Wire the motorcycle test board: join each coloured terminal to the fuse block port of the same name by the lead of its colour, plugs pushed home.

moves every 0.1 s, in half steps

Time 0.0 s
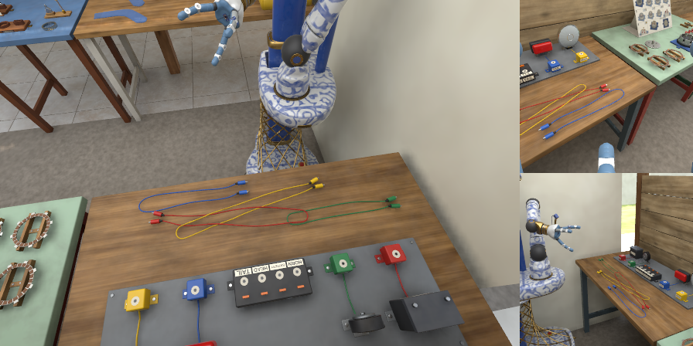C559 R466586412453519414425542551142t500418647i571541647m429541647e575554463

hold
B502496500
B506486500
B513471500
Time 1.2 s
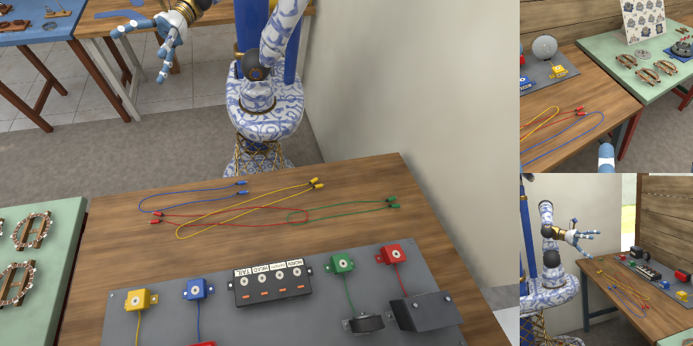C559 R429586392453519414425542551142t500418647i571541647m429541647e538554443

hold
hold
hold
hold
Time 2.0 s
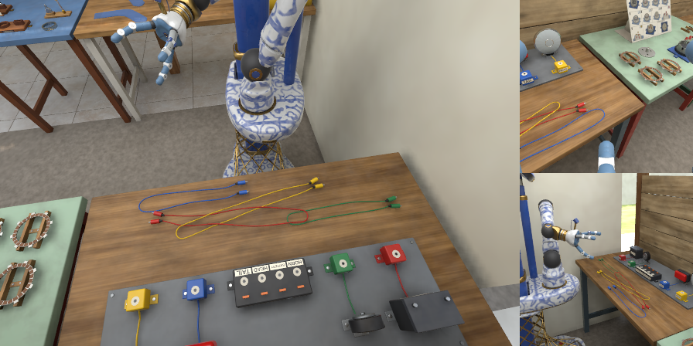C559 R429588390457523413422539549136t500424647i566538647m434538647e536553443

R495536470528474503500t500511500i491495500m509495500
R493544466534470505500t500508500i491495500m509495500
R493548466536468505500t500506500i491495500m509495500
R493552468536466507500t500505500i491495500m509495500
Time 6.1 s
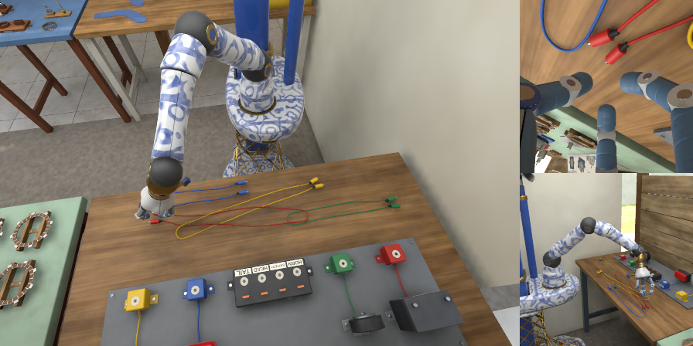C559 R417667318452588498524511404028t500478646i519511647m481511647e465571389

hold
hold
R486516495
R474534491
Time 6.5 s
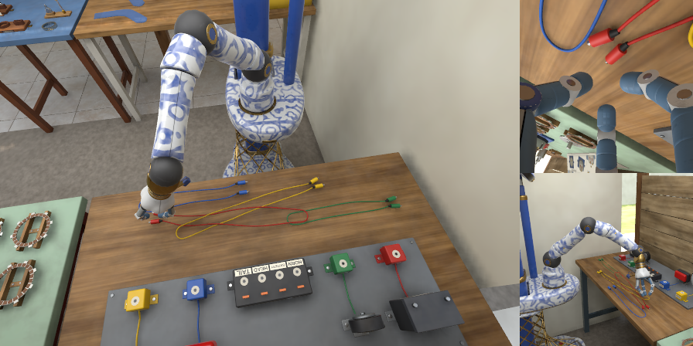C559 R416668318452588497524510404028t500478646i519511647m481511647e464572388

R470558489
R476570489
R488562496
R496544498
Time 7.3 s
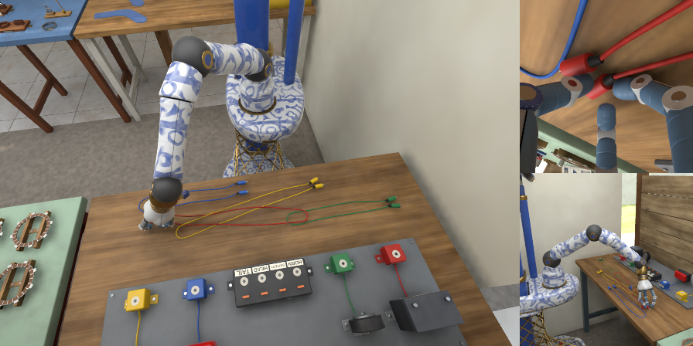C559 R412684316452588497525510404019t500479647i511508644m483510647e461582381

R496522502t500499500i507502503m505497500
R496524502i509503504m505497500
Rm505497500
Rm505497499
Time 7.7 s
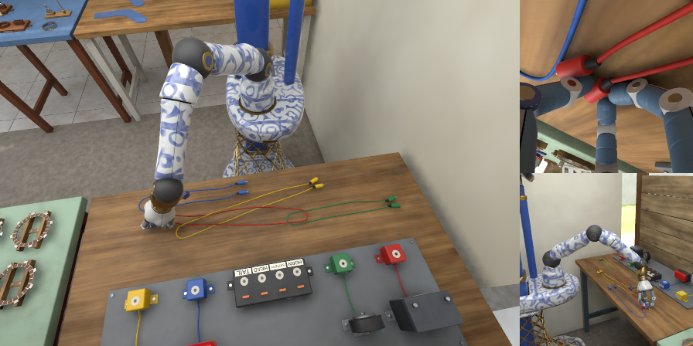C559 R412685316452588497525510404013t500479646i507507641m489507647e461583381

Rt500499501m505497500
Rm505497500
Rt500502500i506500504m505497497
Rt500508497i499496500m512493491
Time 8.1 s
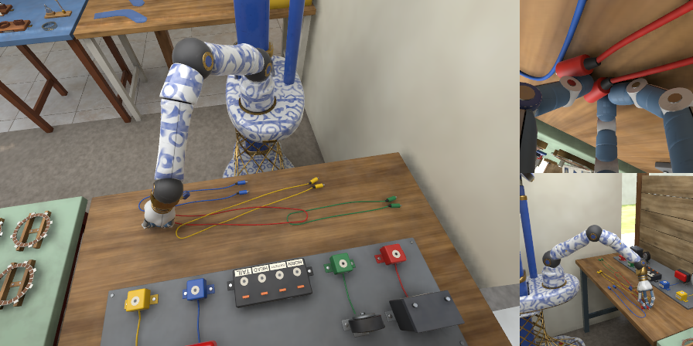C559 R412685316452587497525510404010t500479646i507507641m492505647e461583381

R496520502t500516493i490492494m520488484
R496510500t500525486i480485483m529482472
R498496500498502498500t500530481i475482476m534479464
R504458500494504496500i475483476
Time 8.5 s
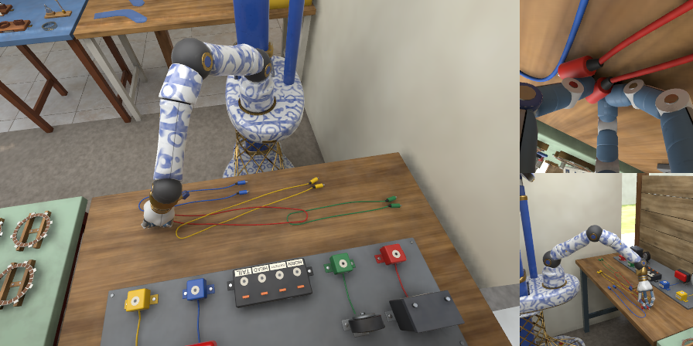C559 R411685316452588498523510403005t500481645i505505640m495504645e461583381

R516420501488506494500t500528483i477484479m531481469
R546402500478510489500t500522488i483487486m525483477
R578410499471514485500m525483477
R602424496465520479500t500525486i479485482m528481472e534428561
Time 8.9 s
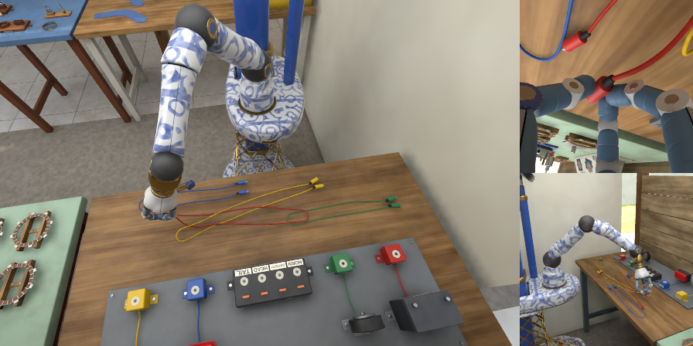C559 R423666316459590486515491402005t500481644i505506641m496505644e465569391

R612440496463522475500t500528483i476484478m531480468e534438559
R614454495461524470500t500529482i475483476m532479465e536448553
R616462493461526468500e540456550
R618470491461530464500e538464544
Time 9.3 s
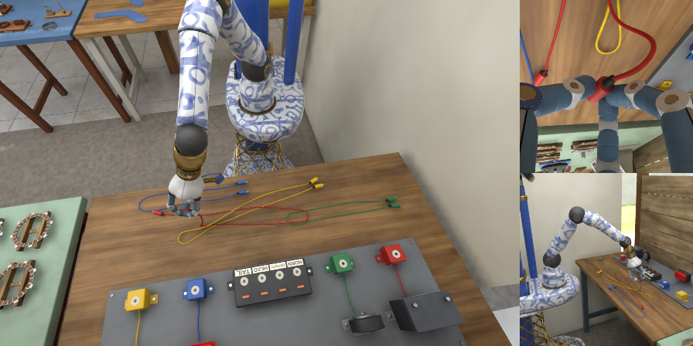C559 R447657314473590466493463407005t500482644i505506641m496505644e474558402

R617476489464530461500
R617480487464530459500
R617484485466530457500
R617488481468530453500
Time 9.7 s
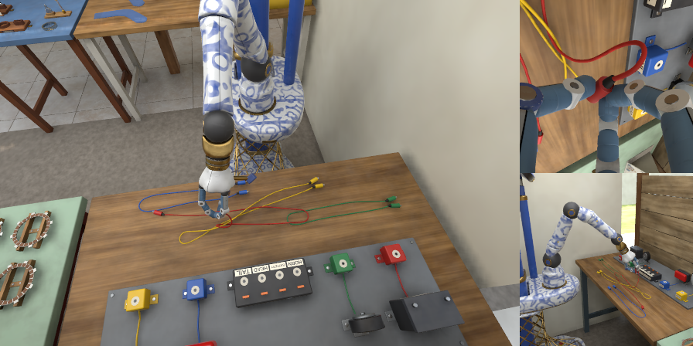C559 R469653311487585449465448422005t500482644i505506641m496505644e482552409

R617490477468530451500
R617494473470530451500
R617500469472530451500
R614504458474528449500
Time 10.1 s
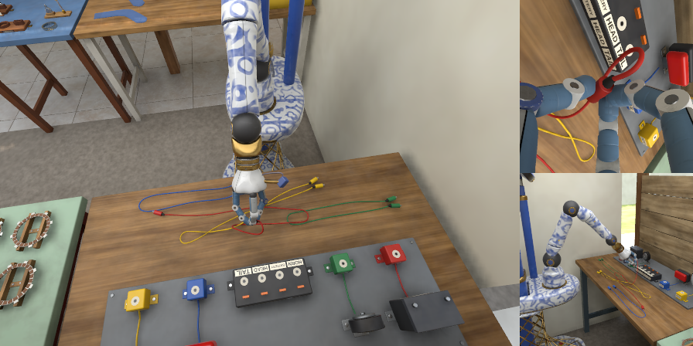C559 R497651303504572431429453448005t500482644i505506641m496505644e491551408

R610508450476528449500
R599514434478526451500
R583522417480524453500
R548530402482520457500e500560412
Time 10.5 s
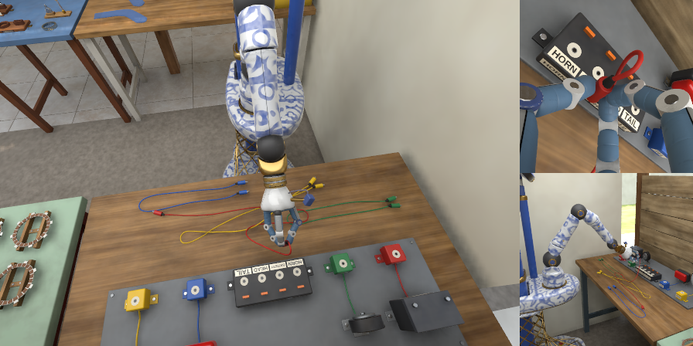C559 R516654288512558419408476469005t500482644i505506641m496505644e499558396

R512534396482518461500e478570411
R487530413485512469500e463564428
R474522437491508478500
R477510463494504488500
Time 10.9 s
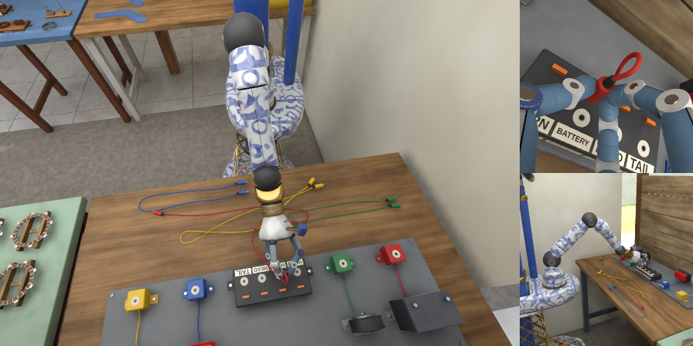C559 R514660271515548414403492478005t500482644i505506641m496505644e493570382

R485506481
R494502494t500524486i480485482m528482473
Rt500520490i484488488m524484479
hold
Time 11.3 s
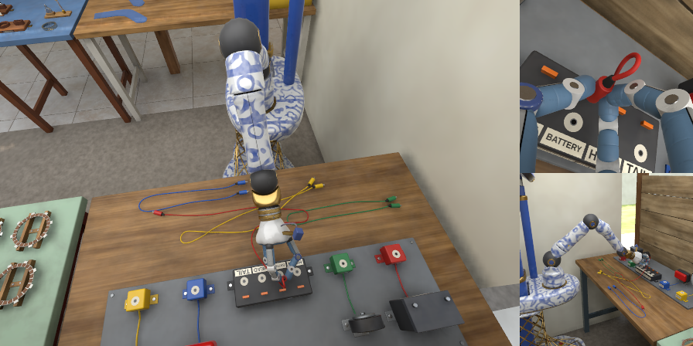C559 R513660270516547413403493478006t500481645i505506641m496505645e491572380

Ri484488487
R498502502t500521489
R494508512498500498500
R491516522496500496500
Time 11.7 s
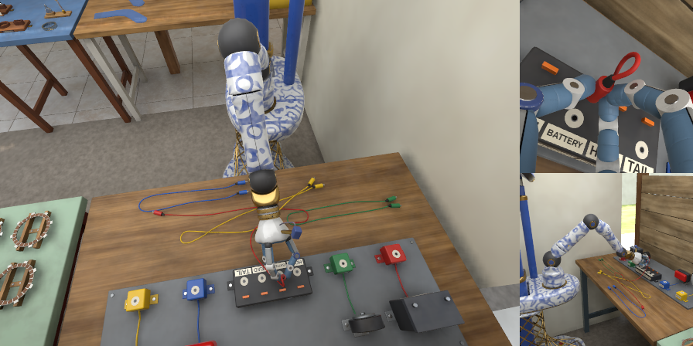C559 R512661272516546413403493478006t500481645i505506641m496505645e490572380

R491528522494500494500
R493536516494500494500
R496532508
R498524502
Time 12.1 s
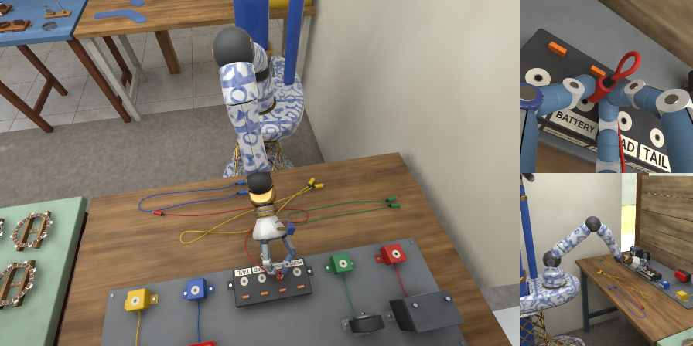C559 R511667274518543412402496478006t500481645i505506641m496505645e487575378

R500518500
R500516500
R500512500
R498514500t500524486i480486483m527482474
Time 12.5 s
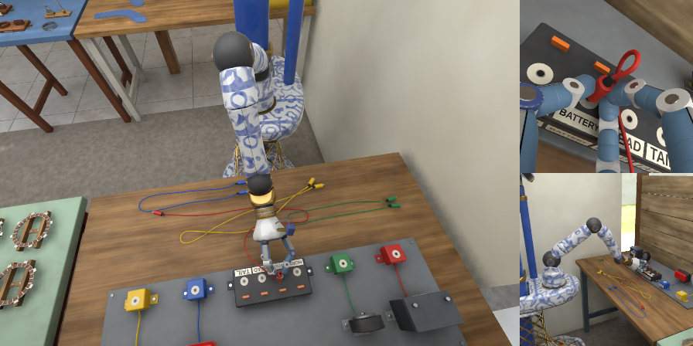C559 R511670274518543411402496478005t500481645i506506641m496505644e487577376

Rt500527484i476484479m530480470
Rt500530481i473483475m532479465
R498512498
hold
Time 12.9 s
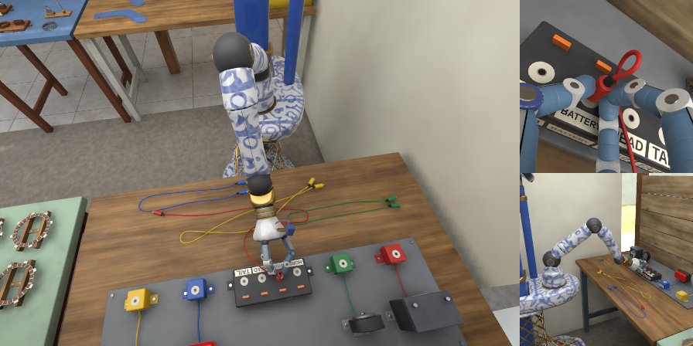C559 R511670275518543411403496478005t500482644i506506641m497505644e487577376

hold
R498514498
R498520498
R496526498
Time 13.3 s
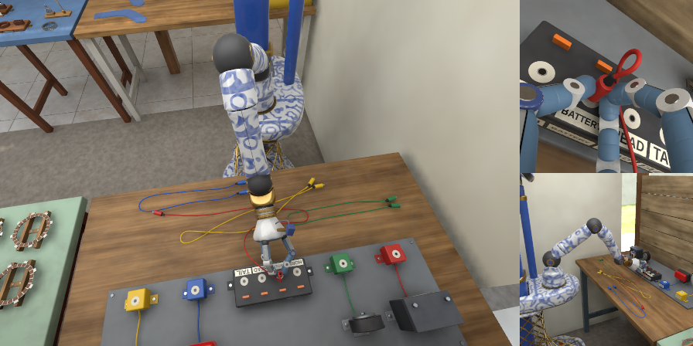C559 R511671275518542411403496478005t500482644i506506641m497505644e487578375

R496532498
R496534498
hold
hold
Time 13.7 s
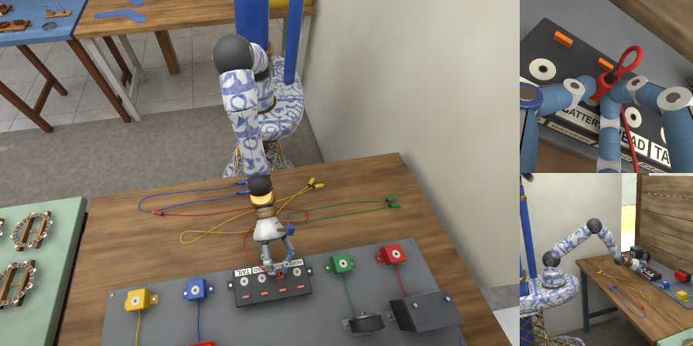C559 R511671275518543411403495478005t500482644i508505642m500504644e487578375

Ri471483474
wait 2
R498532496
R498534496
R496536496
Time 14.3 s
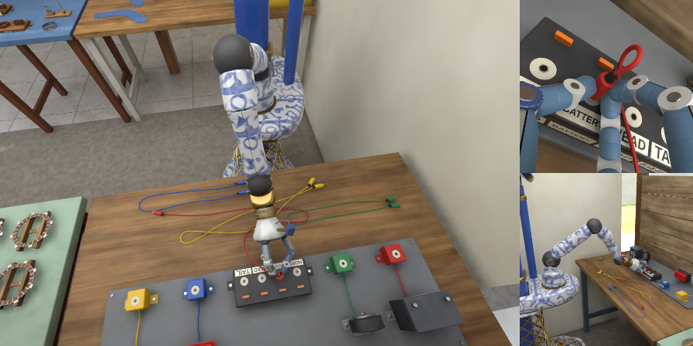C559 R511671275518543411403495478005t500482644i509505642m500505644e487578375

R496536496
hold
hold
R498536494
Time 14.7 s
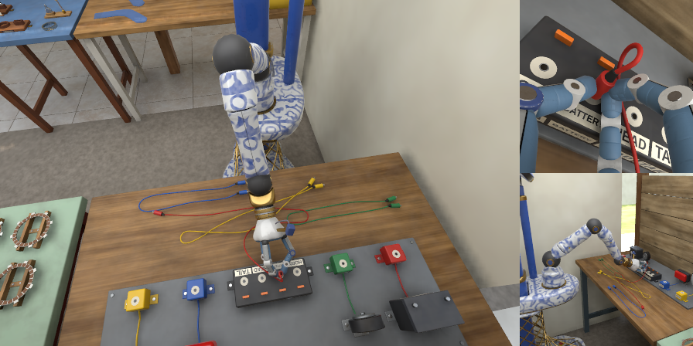C559 R511672275518543412403495477006t500483644i510505642m501505644e487578375

R498538494
R496540494
R496542494
Rt500525486i471485478m523481472
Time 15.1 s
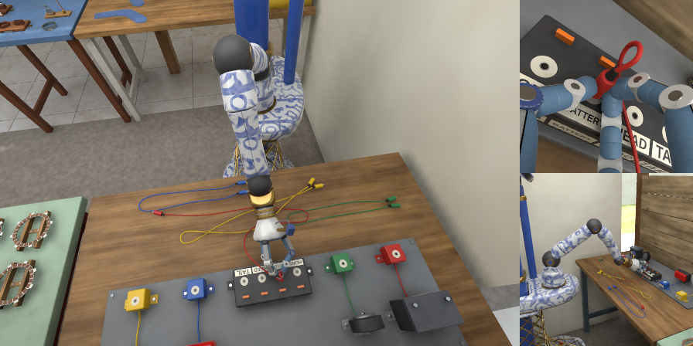C559 R511672275518543412403495477007t500483643i511505642m503504643e487579375

Rt500521489i474487483m519483478
Rt500517492i477490487m514485483
Rt500512495i479492489m507488490
Rt500508498i482495492m501491495
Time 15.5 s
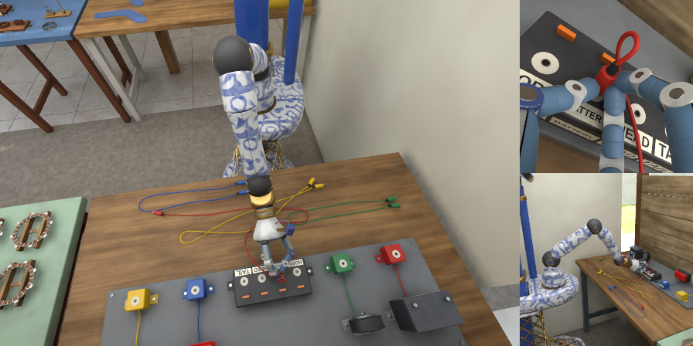C559 R511673275518543412403495477011t500485643i516504645m508504641e487579375

R498534492t500503500i487498495m496494499
R498536492t500500502i492501498m491497502
R498538492
R498538490
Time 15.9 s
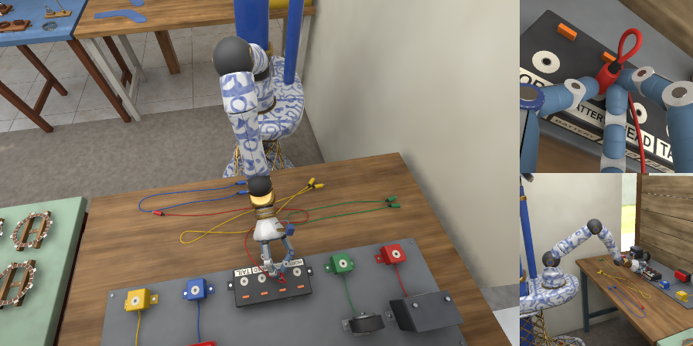C559 R511673276518543412403495477015t500484644i519505646m510505640e487579374

hold
R496536490i488499496m489495503
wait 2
R498532490i489498497m489498504
R498526490t500499501i492499498m485501505
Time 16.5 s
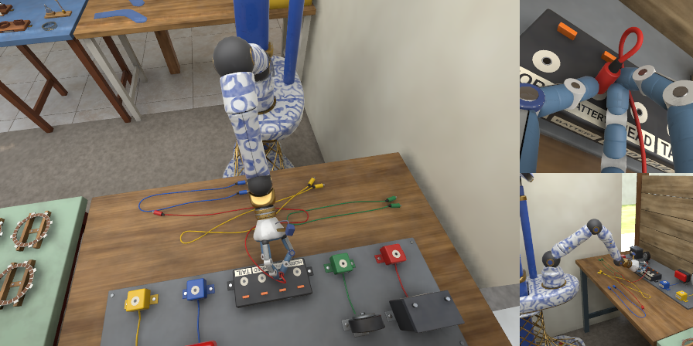C559 R511673276518543412403495478016t500484644i520505647m511505640e487579374

R498520490t500496502i497502499m477505506
R496514490t500494503i500504500m472508507
R496506490500500502500t500494503m469509508
R496498490500498504500m464511510
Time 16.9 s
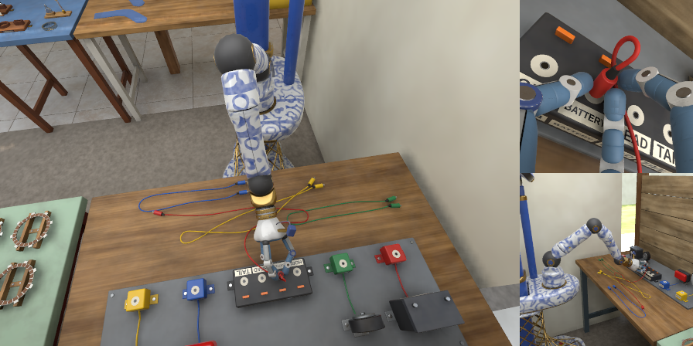C559 R511672275517544412403494478018t500478647i520509647m506505637e488578375

R498494490500496506500i499502500m462512511
R496494490500494508500i499502500m462511509
R498494492500494508500m465511507
R498496494500494508500t500501500m468509505
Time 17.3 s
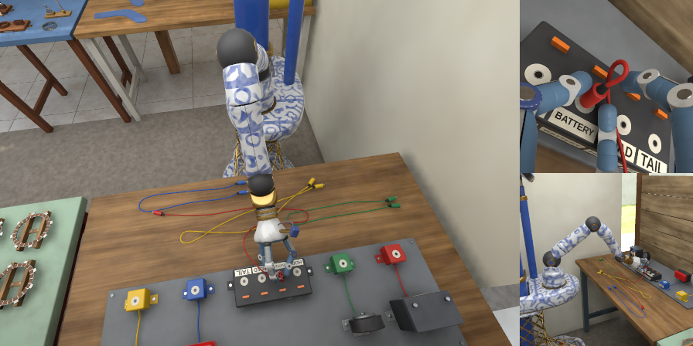C559 R512668273517546413404487475029t500477647i519511647m481512646e489576377

R496502496
Rm477506503
Rm480505503
Rm482505503
Rt500504500i497498500m491503502
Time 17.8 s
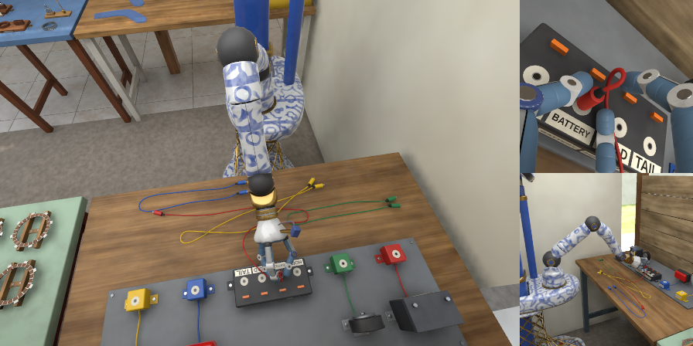C559 R512667273517546413405486473032t500478647i519511647m475513647e489575377

Rt500506500i495497500m502499500
Rt500502500m505498500
Rt500500499i495497500m505497500
Ri495497500m504497500
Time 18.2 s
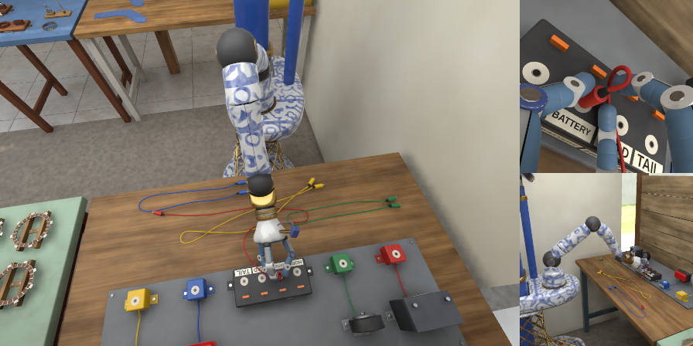C559 R511668273517546413405486473022t500480648i515508647m482511647e489575377

Ri495497500m504497500
R500502500i495497500m504497500
Ri494497500m504497500
Ri494497499m504497500
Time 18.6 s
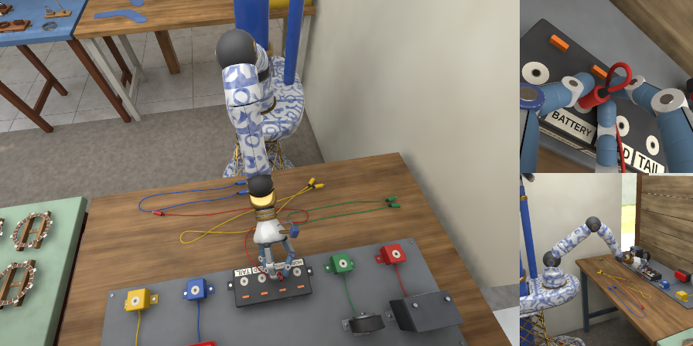C559 R511669273518546413405486473015t500479647i509505648m487508647e489576377

Ri494496499m505497500
Ri498498499m505497500
Rm505497500
Rt500506498i490494495m508495496
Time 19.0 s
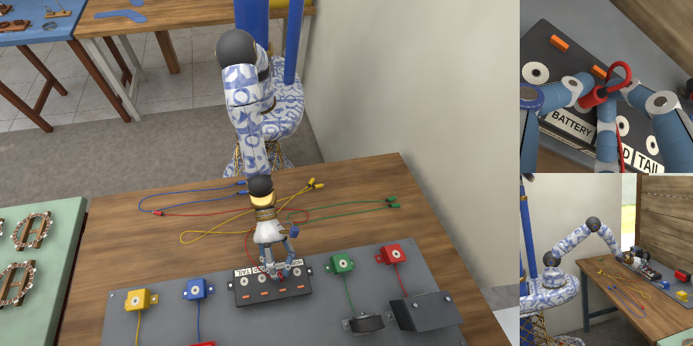C559 R511669273518546413405486473010t500479647i507504648m491506648e489576377

Rt500520490i475485481m522487482
Rt500531481i463479464m534480466
Rt500533478i462478458m536479462
Ri463480460
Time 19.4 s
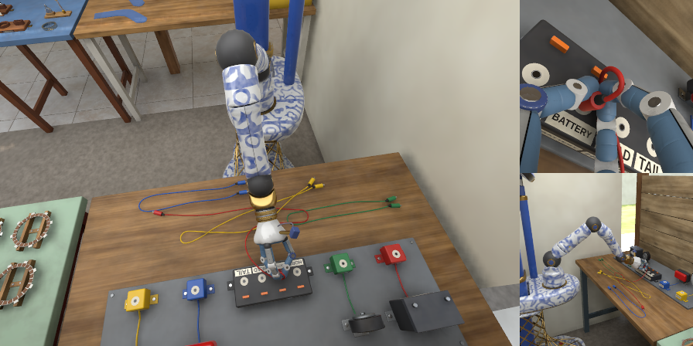C559 R512669273518546413405486473001t500484645i503499645m494503645e489576377

Rt500527482i465486463m530480467
R496502508m524477470
Rt500494503i501507503m490496505
Rm493494505
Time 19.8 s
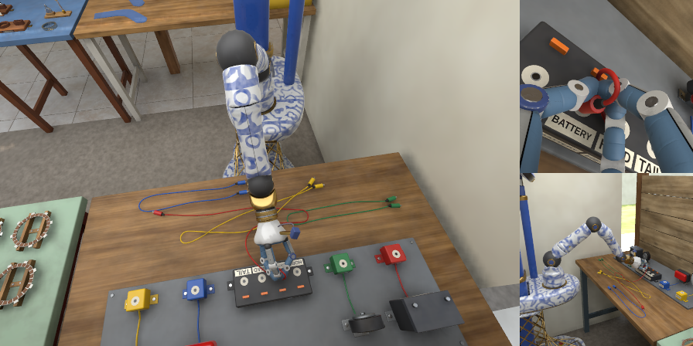C559 R512669272518546413405486474003t500484645i503495645m501508644e489576377

hold
Rm500493501
Rt500506498i489499495m507493495
Rt500520490i473489481m524485480
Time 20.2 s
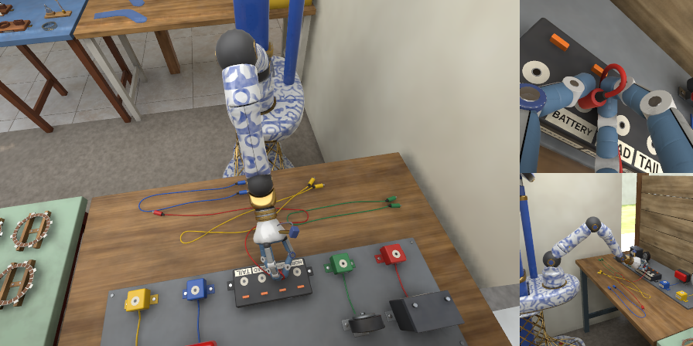C559 R511669273518546413405486473005t500480647i506499648m495504648e489576377

Rt500531481i462482463m535478463
Rt500533478i460482457m538477457
Rm536478459
Ri462486460m529475463
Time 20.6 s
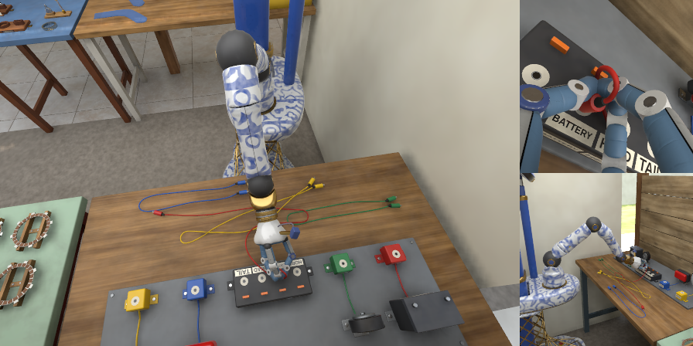C559 R512669272518546413405486473005t500485645i503494645m508508643e489576377

R500498502t500497502i499507502m491493504
Rt500503499i491502496m497489499
Rt500516492i476494483m513480485
Rt500529481i465487465m529473464
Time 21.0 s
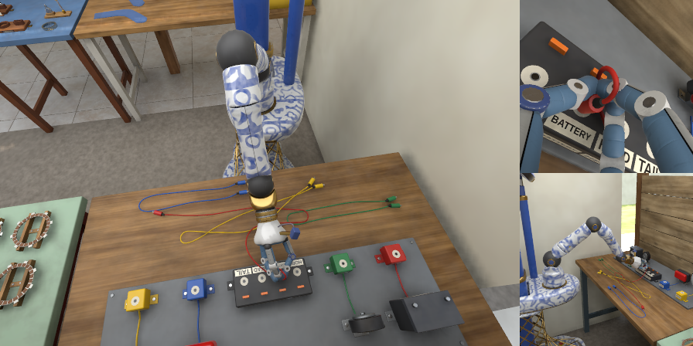C559 R512669272518546413405486474004t500485646i502494645m504508645e489576377

Rt500531478i463486460m531472459
Ri463486461m530473461
R498502506t500529480i468486465m526475464
R496504510t500518489i483494483m513482481
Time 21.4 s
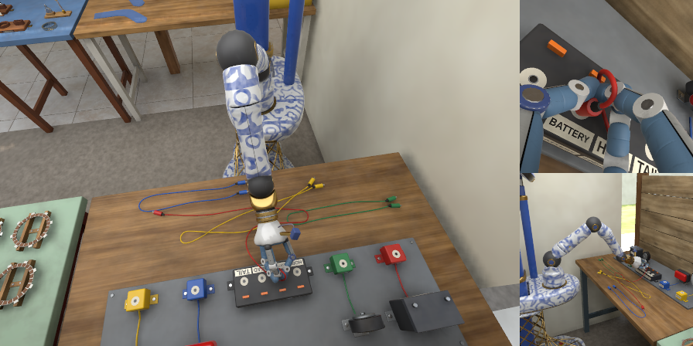C559 R512668272518546413405486474007t500485645i498494643m511509642e489576376

R496504512t500502498i508508499m490496498
Rt500493501i521515503m474505504
Ri522517504m474504505
Rt500494502
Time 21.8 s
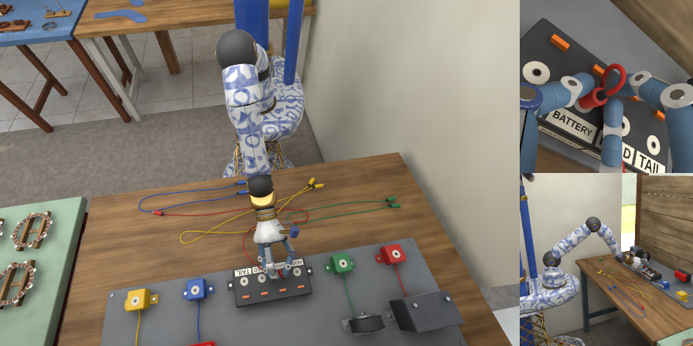C559 R511669273518546413405486474023t500478646i517508646m489514645e489576377

Rt500498501i505506502m489499502
Rm493496501
Ri498500500m492496501
Rm492497501
R500500500t500501499m492497501
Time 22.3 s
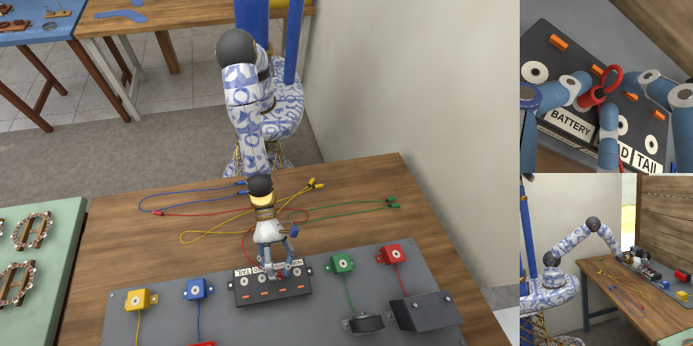C559 R511668273518546413405486473027t500477647i519511647m484512646e489576377

R500498502m492497501
R502496504m491497502
R502492504
R502492506
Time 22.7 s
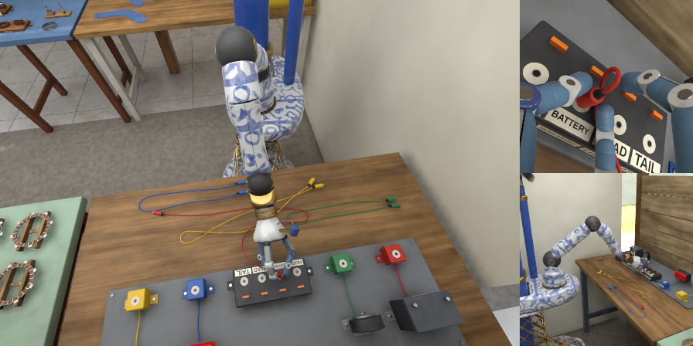C559 R511667273518546413405486473029t500478646i519511647m479510647e489575378

R502492506
R502494504m497500500
hold
R500498500m500500499
R500498500m501501499
Rm502501499
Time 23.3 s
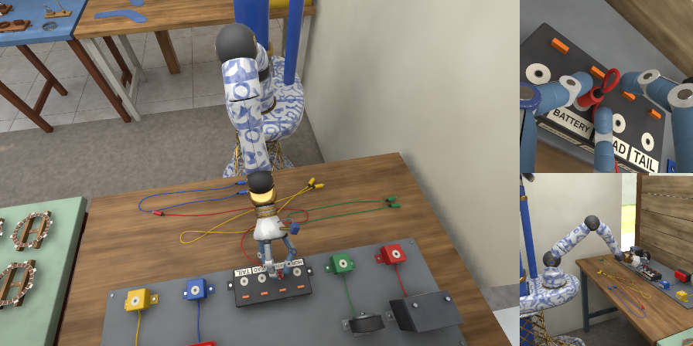C559 R511666274518546413405486473030t500478646i519511647m477511647e489574379

Rm503501500
hold
R500504502m503500500
R502510502t500501500i499499500
R502512502t500504500i496497500m505497500
